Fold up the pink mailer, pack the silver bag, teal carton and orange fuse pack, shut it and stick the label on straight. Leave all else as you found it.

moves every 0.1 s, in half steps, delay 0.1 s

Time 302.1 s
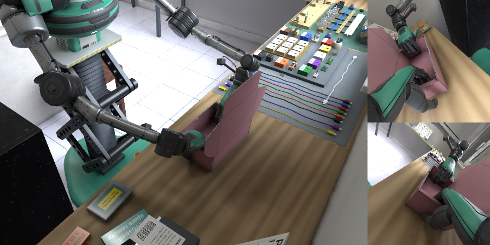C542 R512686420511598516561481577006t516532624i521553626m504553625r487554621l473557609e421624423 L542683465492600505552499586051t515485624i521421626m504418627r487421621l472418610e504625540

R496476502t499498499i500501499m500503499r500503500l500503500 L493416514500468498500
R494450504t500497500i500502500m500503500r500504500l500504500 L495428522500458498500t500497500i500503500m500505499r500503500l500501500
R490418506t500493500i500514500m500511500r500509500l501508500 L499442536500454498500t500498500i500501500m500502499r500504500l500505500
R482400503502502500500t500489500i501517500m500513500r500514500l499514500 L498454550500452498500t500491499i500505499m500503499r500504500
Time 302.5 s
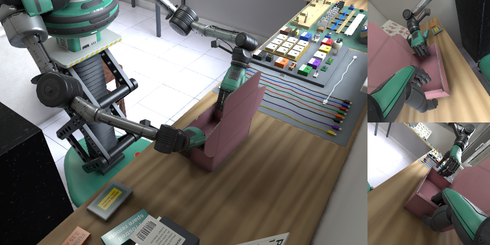C542 R512680420511598516561481576011t515529624i520554625m504556624r487558622l473561609e418625422 L541666468493600504532498595049t515485624i521421626m504420626r487421621l472418610e504628552

R460408493504518498500t500492500i501515500m500513500r500512500l500512500 L502470560500452496500t500497500i500503500m500504500l500502500
R435432482508534496500t500502500i501502500m500503501r500502500l499502500 L504482566500452496500t500493499i500504500m500503500l500501500
R417462471510538496500t500500501i500503500m500504500r500503500l500502500 L501488568500452498500t500501500i500501500m500501500
R409486465510536496500t500494500i500507500m500508500r500508500l500507500 L501490568500454498500m500501500
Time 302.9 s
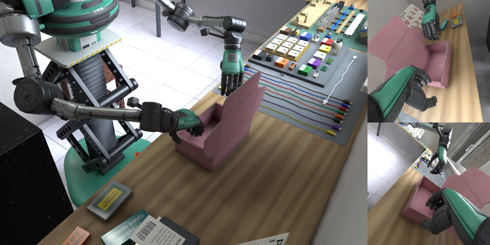C542 R504662418515598516570478568034t515521624i521570625m504570625r487570622l472573610e403626415 L541659480495600502497498600039t515479624i521426625m504425625r487425621l472422610e500632569

R407498463506532498500t500487500i500514500m500514500r500515500l501511500 L505494570500454498500
R407502463504530502500t500483499i500517500m500517500r500517500l501514500 L505494570500452498500
R409502463500530508500t500482500i500518500m500518500r500516500l500514498 L505494570500452496500
R409504461495530514500t500483500i500515500m500517500r500516500l500514496 L503492568502454496500
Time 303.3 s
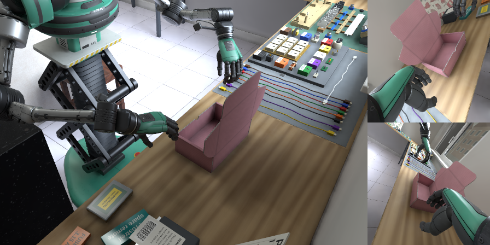C542 R487659411520597516583474550050t515514624i521579625m504579625r487580622l473581610e377627412 L542657493496600500467499594039t515480624i521426625m504425625r487425621l472423610e493632585

R409504461495536516500i500511500r500512500l499510496e402444490 L504494556502464498500
R411502461497542514500m500506500 L503496540500474500500e483492531
R415502463497546514500l499505498 L501498522500486500500
R419502465498546512500
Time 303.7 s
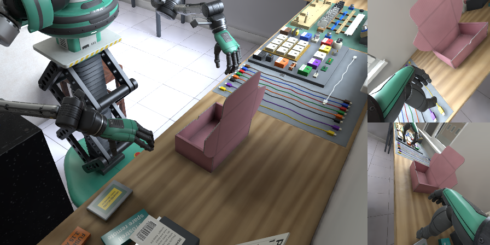C542 R465660401514599508596484523089t515495624i521598625m504598625r487599622l473596606e355616411 L543656507499600499439500579039t515480624i521426625m504426625r487425621l472423610e487631596

R427502471498544512500e438414504 L500502500502500500500
R437502476499542514500e453466520
R439502474501542516500e459512534
R429502465501550516500
